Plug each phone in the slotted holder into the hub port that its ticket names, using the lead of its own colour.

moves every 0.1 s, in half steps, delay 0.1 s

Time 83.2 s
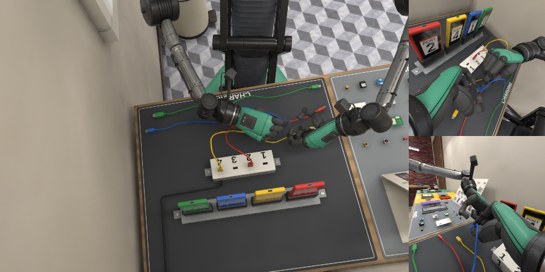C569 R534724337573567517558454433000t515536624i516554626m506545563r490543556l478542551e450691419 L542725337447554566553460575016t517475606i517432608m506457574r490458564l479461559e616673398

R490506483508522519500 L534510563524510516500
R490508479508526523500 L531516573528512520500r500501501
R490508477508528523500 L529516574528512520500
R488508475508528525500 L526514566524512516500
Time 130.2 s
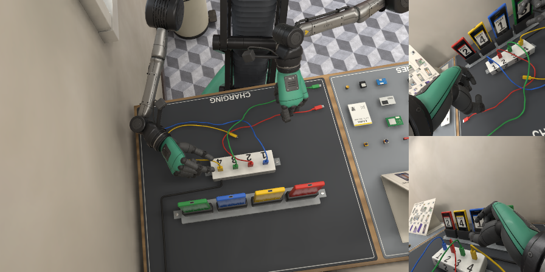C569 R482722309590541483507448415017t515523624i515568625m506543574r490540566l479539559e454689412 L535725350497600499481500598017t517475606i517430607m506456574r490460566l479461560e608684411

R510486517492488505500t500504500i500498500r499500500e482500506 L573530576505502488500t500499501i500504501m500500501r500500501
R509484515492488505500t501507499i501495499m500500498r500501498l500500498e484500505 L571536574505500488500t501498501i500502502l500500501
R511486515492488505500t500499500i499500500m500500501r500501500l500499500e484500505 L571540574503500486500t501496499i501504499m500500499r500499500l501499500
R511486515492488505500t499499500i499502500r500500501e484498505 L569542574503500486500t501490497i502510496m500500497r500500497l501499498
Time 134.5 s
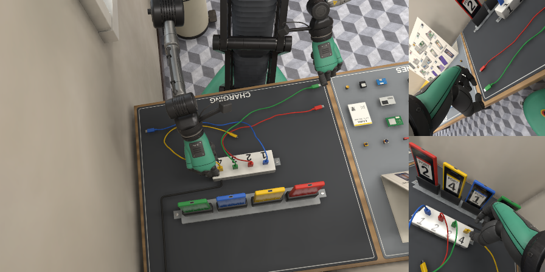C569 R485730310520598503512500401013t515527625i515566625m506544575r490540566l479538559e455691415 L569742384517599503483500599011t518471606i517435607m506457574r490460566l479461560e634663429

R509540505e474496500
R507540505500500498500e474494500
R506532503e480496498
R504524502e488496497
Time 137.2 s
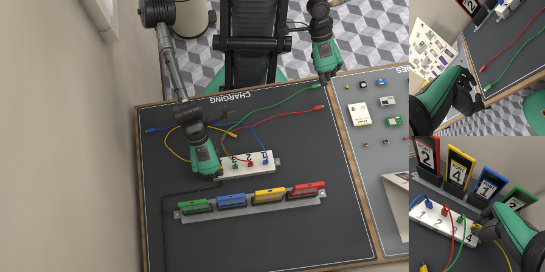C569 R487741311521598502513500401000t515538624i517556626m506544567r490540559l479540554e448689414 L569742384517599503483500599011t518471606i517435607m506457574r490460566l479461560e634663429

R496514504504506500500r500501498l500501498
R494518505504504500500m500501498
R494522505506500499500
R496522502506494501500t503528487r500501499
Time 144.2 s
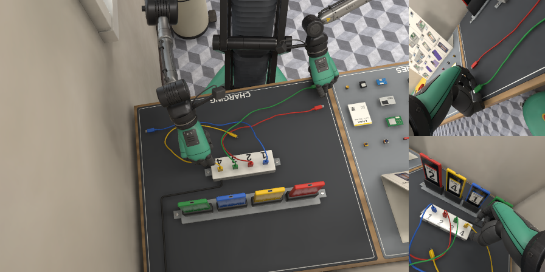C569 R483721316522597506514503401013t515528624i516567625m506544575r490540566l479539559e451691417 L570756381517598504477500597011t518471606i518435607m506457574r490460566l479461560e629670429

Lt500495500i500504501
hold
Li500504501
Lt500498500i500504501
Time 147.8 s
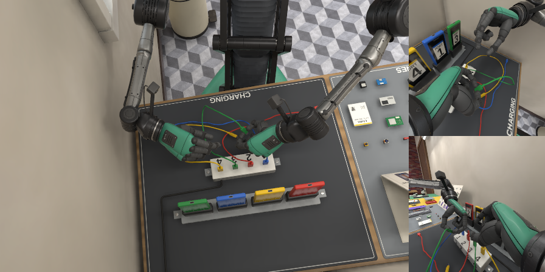C569 R485711321577563510548453426013t515528624i516567625m506544575r490540566l479539559e445688414 L507725332461571559565476572001t518465606i519442608m506455563r490457556l478458551e598675383

L459488464507512515500
L474494478503508510500
L489498491500504504500
Lt501493497i501508496
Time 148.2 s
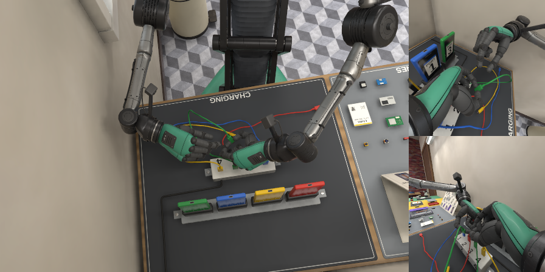C569 R485711321578561511549451428013t515528624i516567625m506544575r490540566l479539559e445688413 L497722325460563567576481563001t518465606i519442608m506455563r490457556l478458551e582673376

Lt501496498i500505497l500500499
Lt501497499
L500500498l501500500
Li500504498m500500501r500500501
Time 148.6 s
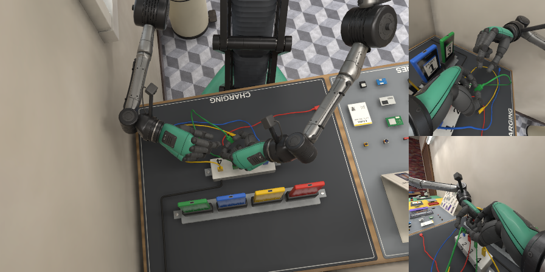C569 R485711321578561512549451428013t515528624i516567625m506544575r490540566l479539559e445688413 L497722324460563567576481563002t519465606i519442608m506455563r490457556l478458551e581672375

R500498500
hold
hold
R500500500
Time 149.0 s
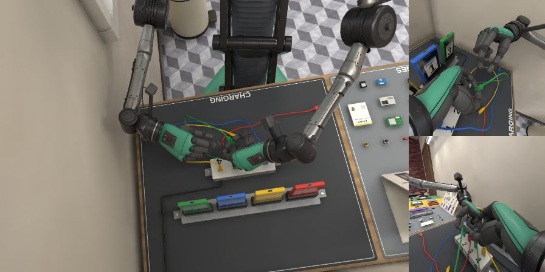C569 R485711321578561512549451427013t515528624i516567625m506544575r490540566l479539559e445688413 L497722324460563567576481563002t519466606i518442608m506455563r490457557l479458551e580672375

hold
hold
hold
hold
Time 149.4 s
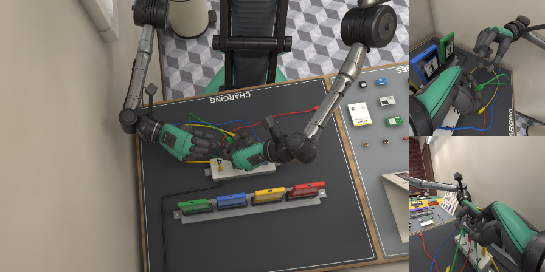C569 R485711321578561512549451427013t515528624i516567625m506544575r490540566l479539559e445688413 L497722324460563567576481563002t519466606i518442608m506455564r490457557l479458551e581672375

R504504504500500498500
R511508507500500496500
R519516512497500492500e505506512
R523522514497502488500e501506514
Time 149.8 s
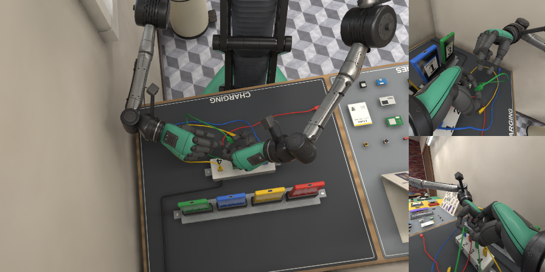C569 R486712322579560511548451428013t515528624i516567625m506544575r490540566l479539559e446688413 L497722324460563567575481563002t519466606i518442608m506455564r490457557l479458551e581672375

R525524514497502488500e503506514
R525522512497500492500e503504510
R523518508500500496500e501502506
R516512505e496500504
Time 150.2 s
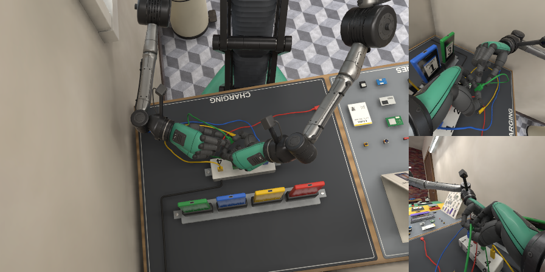C569 R492717324583555510544445429013t515528624i516567625m506544575r490540566l479539559e446689416 L497722324460563567575481563002t519466606i518442608m506455564r490457557l479458551e581672375

R512508503
hold
R504502502
hold
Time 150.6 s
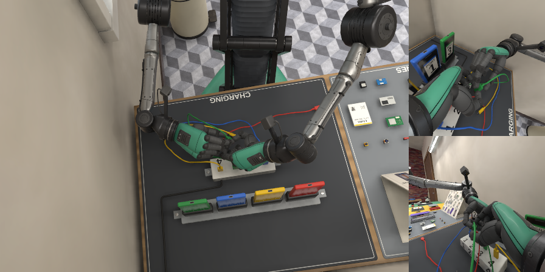C569 R494718325583554510544446428013t515528624i516567625m506544575r490540566l479539559e446689416 L497722324460563567575481563002t519466606i518442608m506455564r490457557l479458551e580672375

Rt500504500i500496500 Lt499496499
hold
hold
Rt500503500i500496500
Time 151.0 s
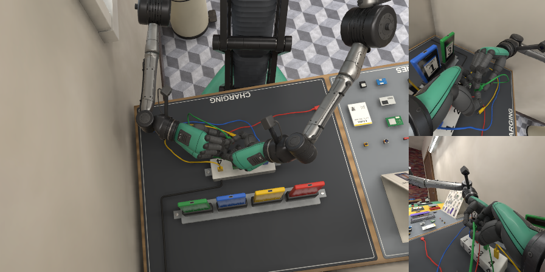C569 R494718325583554510544446428008t515531624i516564625m506544575r490540566l479539559e446689416 L497722324460563567576481563002t518465607i518442608m506455564r490457557l479458551e580672375

Rt500503500i500496500
Ri500496500
Rt499503500i500496500
Rt499503500i500496500
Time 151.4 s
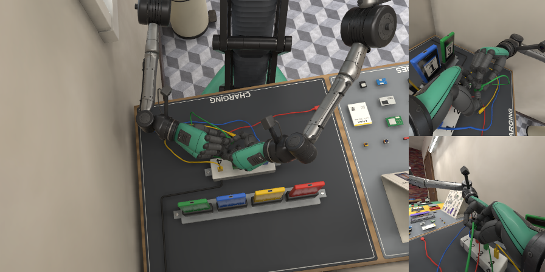C569 R494718325583554510544446428003t515534624i516559625m506544575r490540566l479539559e446689416 L497722324460563567576481563002t518465607i518442608m506455564r490457557l479458551e580672375

Rt500503500i501496500
Rt500504500i500495500
Ri500500499
Rt501503499i501496498m500500499r500500499
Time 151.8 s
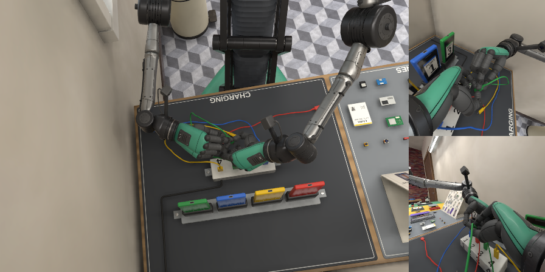C569 R494718325583554510544446428000t515536624i516556626m506544575r490540566l479539559e446689416 L497722324460563567576481563002t517465607i518442608m506455564r490457557l479458551e580672375

Rt501508497i502491496m500500497r500500497l500500498
Rt501512495i502485495l501500497
Ri502486495m500500497r500500497
Rm500500497r500500497l501501497
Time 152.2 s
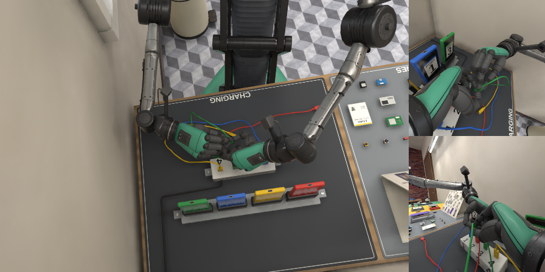C569 R494718325583554510544446428000t515538624i516555625m506544572r491540564l479539557e446689416 L497722324460563567576481563002t517465607i518442608m506455564r490457557l479458551e581672375

Rt502512496m500500497
Rm500500497r500500497l500500498
Rm500500497r499500497l500500498
Rt502511497i502489496m500500497l500500498 Lt500498499i500502499
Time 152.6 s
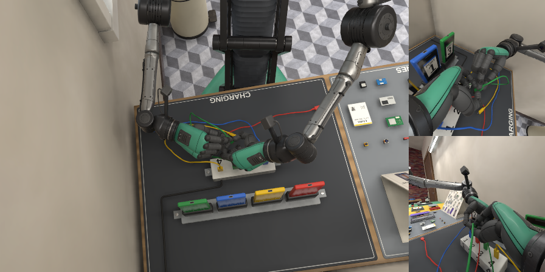C569 R494718325583554510544446428000t515537624i516555625m506544568r491540560l479540554e446689416 L497722324460563567576481563002t517466607i518442608m506455564r490457557l479458551e580672375

Rt502510497i502490496m500500497r500501497l500501498 Lt501500500i500501500
Rm500500497r500501498l500501498 Lt500501500i500499500
Rt501509497i501491497m500500497 Lt500502500i500498500
Rr500501499l500501499 Lt500502500i500497500
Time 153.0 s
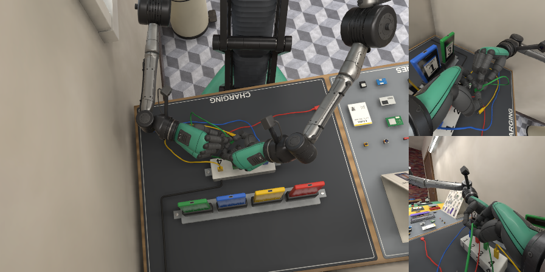C569 R494718325583554510544446428000t515537624i517555625m506544565r490541557l479541552e446689416 L497722324460563567575481563004t518467607i518441608m506455564r490457557l479458551e581672375

Rm500501498 Lt500503500i500497500
Rr500501499 Lt499505500i499494500m500501504r500501502l500501501
Lm500501507r500503504l501502505
Lm500501507r500502506l500501504
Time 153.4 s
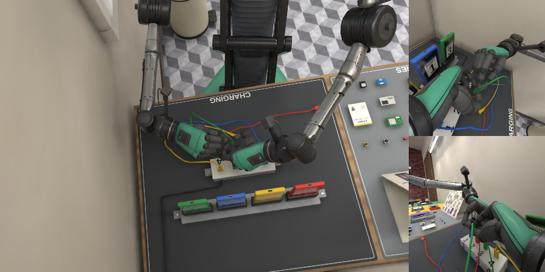C569 R494718325583554510544446428000t515537624i516555625m506545563r490542556l478542551e446689416 L497722324460563567575481563010t517471607i518436608m506456566r490458558l479459552e581672375

Rr499502499 Lt500501499m500500506r500500504l500501503
L500498500m500500504r500500503l500500502
L504494496r500500502
L507490489r500501503l500500502
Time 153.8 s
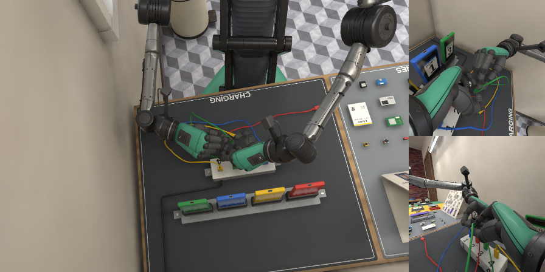C569 R494718325583554510544446428000t515537624i516555625m506546563r490543556l478542551e446689416 L497722324460563567576481563012t517472606i517434608m506457573r490459563l479460556e580672375

Rt502508497 L510484483m500500501r500500502
R500496496500502500500i502492497 L518484478500498500500r500500502l500500502
R501492488500504502500 L528486475502494502500
R502486476501510506500i501492497 L536494477502490502500
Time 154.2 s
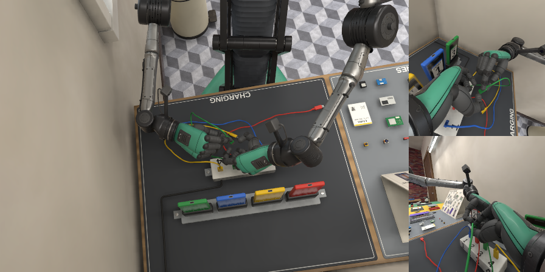C569 R494718324583554509543446428000t515537624i517555625m506546563r490543556l478542551e446689416 L500719320459563567575481564012t517472606i517434608m506457574r490460566l478460558e581671374

R505478463501516510500 L536502481502488504500l500501501
R503468449501524514500 L533508487502490504500
R504462437502530518500 L524510494502492502500
R504460431504532520500 L516508497502494502500
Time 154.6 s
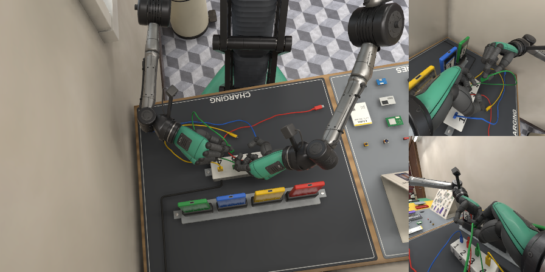C569 R494714317580560501539449423000t515537624i516555625m506545562r490543556l478542551e446689415 L506719317454561565571482568012t517472606i517434608m506457574r490460566l478461559e584671374

R506460429504532518500
R504460429504532518500 L502502500500498500500
R500462432504532518500
R490468437508530517500
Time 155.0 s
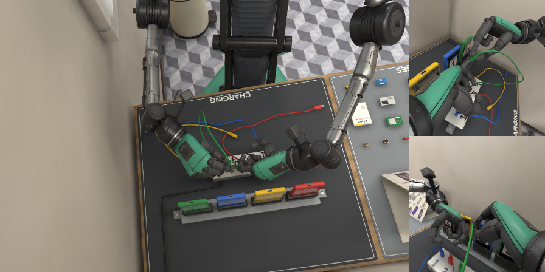C569 R494707302571570487527456414000t515537624i516555625m506545562r490543556l478542551e446687411 L508720316451560564569482570012t517472606i517434608m506457574r490460566l478461560e585672375

R477478444513526515500
R461490451521522512500
R446500459527516510500
R437506466529514507500
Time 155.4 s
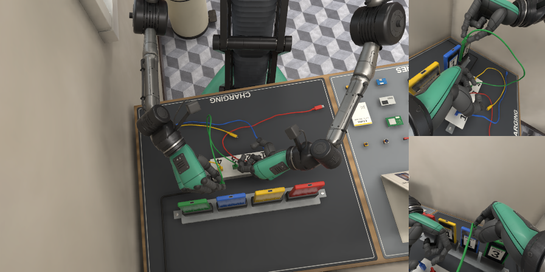C569 R488702289559579483514469406000t515537624i516555625m506545562r490543556l478542551e445683403 L508720316451560564569481570012t517472606i517434608m506457574r490460566l478461560e586672375

R435508468531512505500
R439508469531512505500
R445506471526510504500
R456506478520508504500
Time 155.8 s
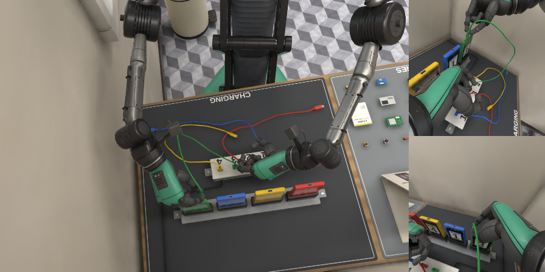C569 R475704283556583496507491401000t515537624i516555625m506545562r490543556l478542551e442675394 L508720316451560564569481570012t517472606i517434608m506457574r490460566l478461560e586672375

R471504487514506503500
R483500493508504503500
hold
hold
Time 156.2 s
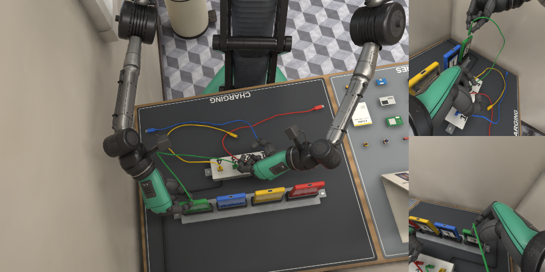C569 R470705281555584502504500400000t515537624i516555625m506545562r490543556l478542551e442670388 L508720316451560564569481570012t517472606i517434608m506457574r490460566l478461560e586672375

hold
hold
hold
R500500500
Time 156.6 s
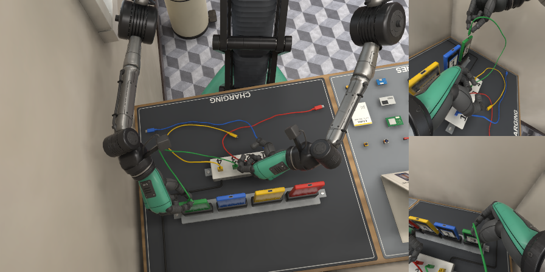C569 R470705281555584502503500400000t515537624i516555625m506545562r490543556l478542551e442670388 L508720316451560564569481570012t517472606i517434608m506457574r490460566l478461560e586672375

hold
hold
R500504500502496498500
R500508500504494496500
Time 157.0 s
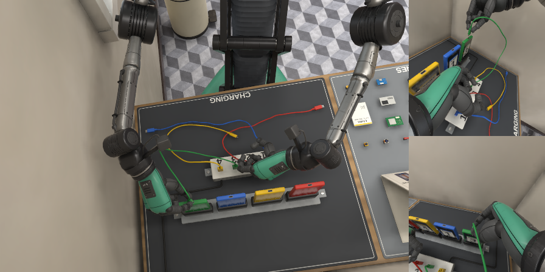C569 R470705281555584502504500400000t515537624i516555625m506545562r490543556l478542551e442670388 L508720316451560564569481570012t517472606i517434608m506457574r490460566l478461560e586672375

R502510500504494496500
R502508500
R502504500500496500500
R500504500500496500500
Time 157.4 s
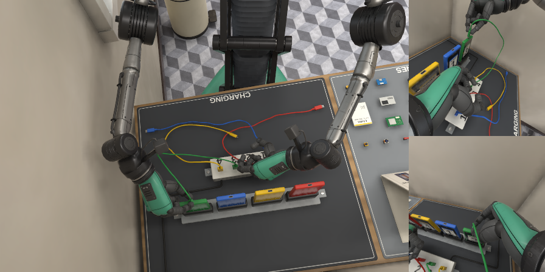C569 R470707281556582505507502400000t515537624i516555625m506545562r490543556l478542551e442668386 L508720316451560564569481570012t517472606i517434608m506457574r490460566l478461560e586672375

R498504502500502500500
R498504504500508500500
R498506502
R498506500
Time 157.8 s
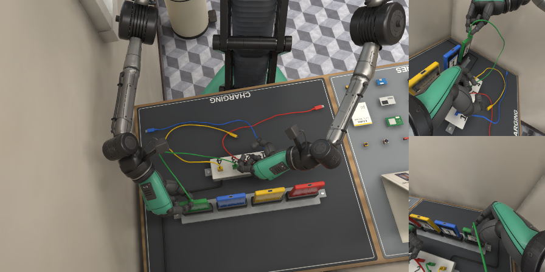C569 R470708281557582504505502400000t516537624i516555625m506545562r490543556l478542551e442669387 L508720316451560564569481570012t517472606i517434608m506457574r490460566l478461560e586672375

R500508498500496500500
R502508498500492500500
R502508500
R500510504502500502500
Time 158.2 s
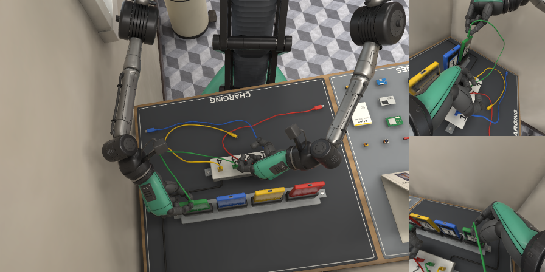C569 R470708281557582505508501400000t516537624i516555625m506545562r490543556l478542551e443668386 L508720316451560564569481570012t517472606i517434608m506457574r490460566l478461560e586672375

hold
R498508504500502500500
hold
R500508500
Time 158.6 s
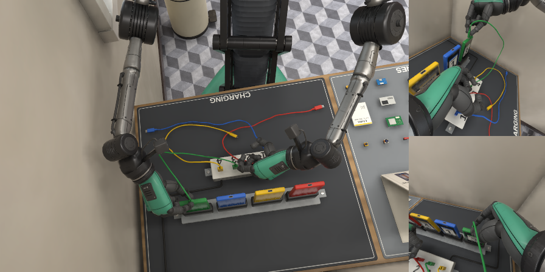C569 R470708281557582505507501400000t517537624i516555625m506545562r490543556l478542551e443668386 L508720316451560564569481570012t517472606i517434608m506457574r490460566l478461560e586672375

hold
hold
R500508502
hold
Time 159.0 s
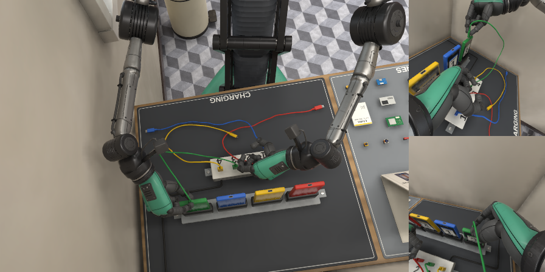C569 R470708281557582505507501400000t517537624i516555625m506545562r490543556l478542551e443668387 L508720316451560564569481570012t517472606i517434608m506457574r490460566l478461560e586672375

hold
R498510504498496500500t500511497i502489496m500499501
R499512506494494499500t500518493i503481492r500499501l500500501
R499514508492498499500t501523491i504477489
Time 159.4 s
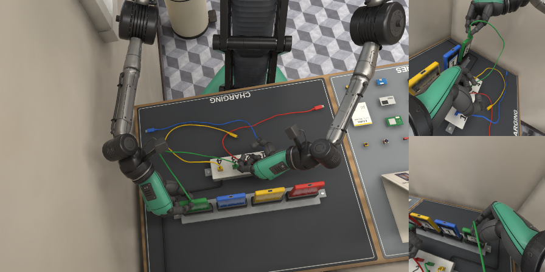C569 R470708281557582504509499400000t517538624i517555625m506545563r490543556l478542551e443668387 L508720316451560564569481570012t517472606i517434608m506457574r490460566l478461560e586672375

R499514508492502499500
R501514506492500499500t501523490r500501499l500500499
R499516506494496499500i501477488m500501499
R500518504496494498500
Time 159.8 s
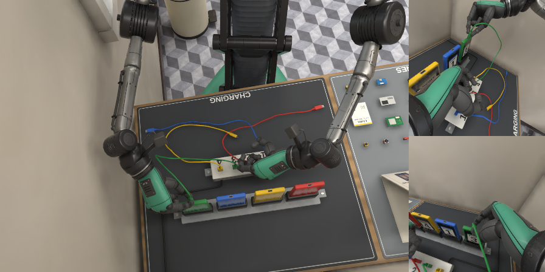C569 R470709282558582499509492401000t515538624i518554625m506544563r490543556l478542551e442671390 L508720317451560563569482570012t517472606i517434608m506457574r490460566l478461560e586672375

R500516500500494500500
hold
hold
hold
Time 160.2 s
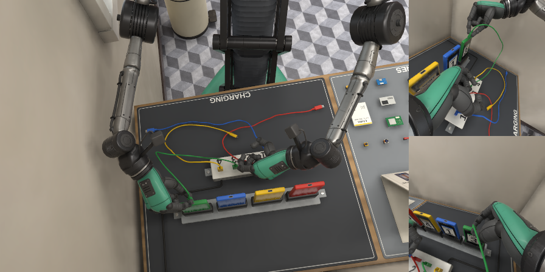C569 R469709282559581499511491401000t515537624i517553624m506545562r490543556l478542551e442671389 L508720317451560563569482570012t517472606i517434608m506457574r490460566l478461560e586672375

L500500498
hold
R502516500506500501500
R502516498514504505500
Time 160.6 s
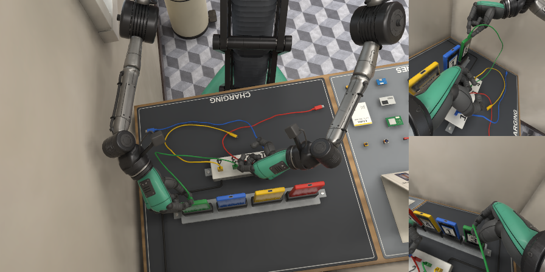C569 R470709282559581499511491401000t515537624i517553624m506545562r490543556l478542551e442671389 L508720317451560563569482570012t517472606i517434608m506457574r490460566l478461560e586672375

R502514496519506506500
R501514494521508508500
R501514494521508508500
R502514496521506508500
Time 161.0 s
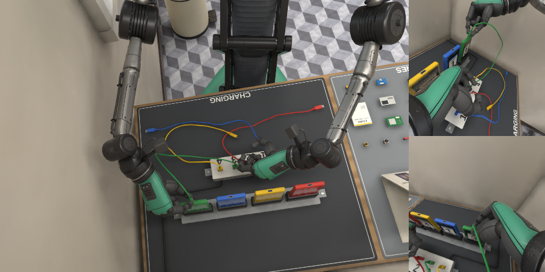C569 R470709281556583506507503400000t515537624i517553624m506545562r490543556l478542551e443668386 L508720317451560563569482570012t517472606i517434608m506457574r490460566l478461560e586672375

R502514496521506506500
R502514496521506506500
R500512496514506505500
hold
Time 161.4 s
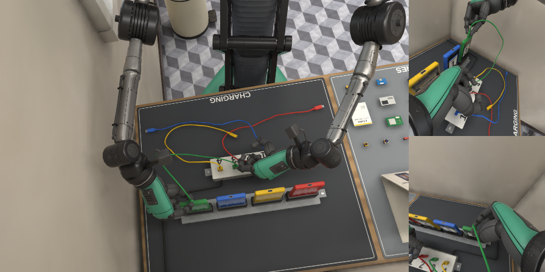C569 R470709281554583515503516401000t515537624i517553624m506545562r490543556l478542551e444663382 L508720317451560563569482570012t517472606i517434608m506457574r490460566l478461560e586672375

hold
R500516502502498502500
R500520502
R498524504502502502500
